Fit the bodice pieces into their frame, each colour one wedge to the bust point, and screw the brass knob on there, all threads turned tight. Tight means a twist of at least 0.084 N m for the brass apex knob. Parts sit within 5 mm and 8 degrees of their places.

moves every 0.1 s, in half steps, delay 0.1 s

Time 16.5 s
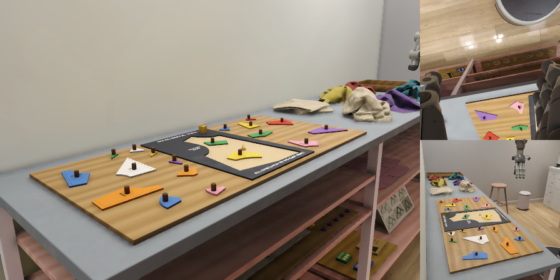C514 R642512467500600500413500450152t500408676i530590678m500590678r470590678e633365406

hold
Ri500503499r500503499
Ri500513494r500513494
Ri500520490r500520490
Ri500528482r500528482
Ri500522485r500522485
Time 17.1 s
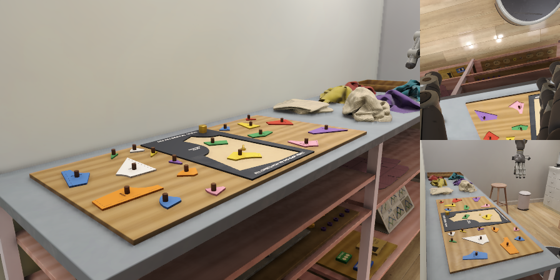C514 R642512467500600500413500450152t500408676i530605672m500590678r470605672e633365406

Ri500515489r500515489
Ri500508494r500508494
hold
hold
R500504500
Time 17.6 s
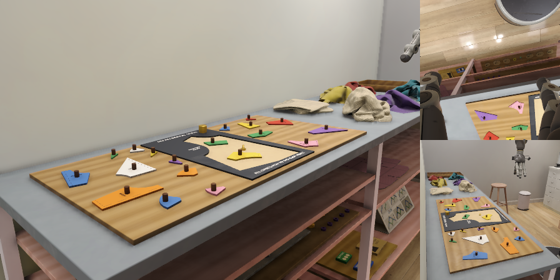C514 R642512467500600500413500450152t500407676i530624658m500590678r470624658e633365406

R500516500e500516500
R500530500e499532498
R500540500e501542498
R500548500e501546504
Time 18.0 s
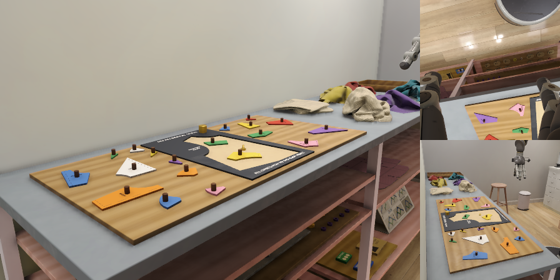C514 R642518467500600500413500450152t500407676i530624658m500590678r470624658e633371407

R500552500e502546507
R500546500e501542502
R500538500e499538498
R500538500e499540498
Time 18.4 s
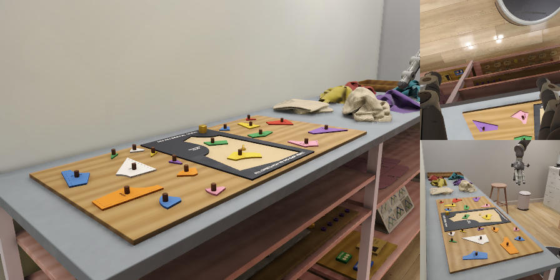C514 R642528467500600500413500450152t500407676i530624658m500590678r470624658e633379408

R500542500e500542500
R500542500e500542500
R500540500e500540500
R500534500e499536496
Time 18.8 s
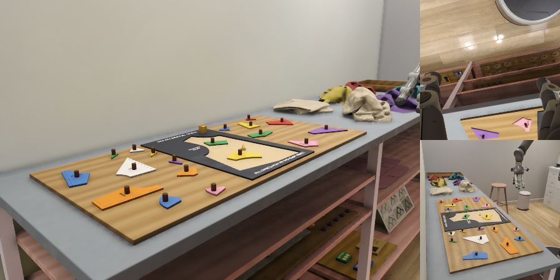C514 R642537467500600500413500450152t500407676i530624658m500590678r470624658e633388408

R500522500e498528491
hold
hold
hold
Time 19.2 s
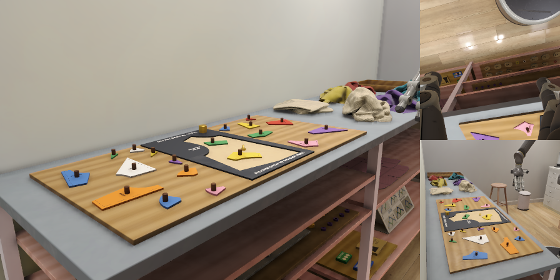C514 R642540467500600500413500450152t500407676i530624658m500590678r470624658e633394406

hold
hold
B500500497
B500500486
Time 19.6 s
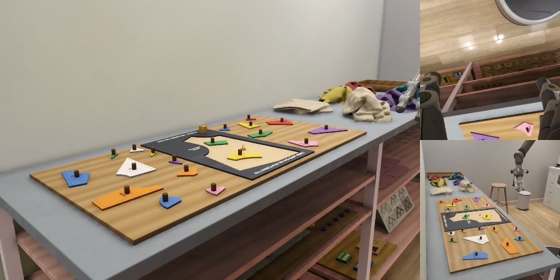C514 R642541467500600500413500451152t500407676i530624658m500590678r470624658e633394407

B500500468
R502500499 B500500454
B500500449
R502500501 B500500456
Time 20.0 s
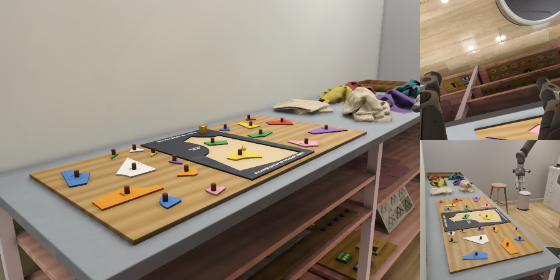C514 R656541465500600500408500460152t500407676i530624658m500590678r470624658e638394406

R500500500 B500500472
B502500491
R496500501 B511500501
B525500502
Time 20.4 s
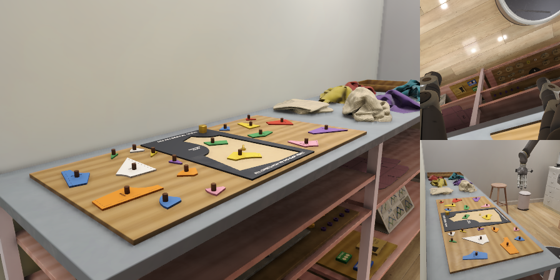C514 R665541463500600500406500466152t500407676i530624658m500590678r470624658e645394405

B539500501
B549500501
B556500500
B558500500
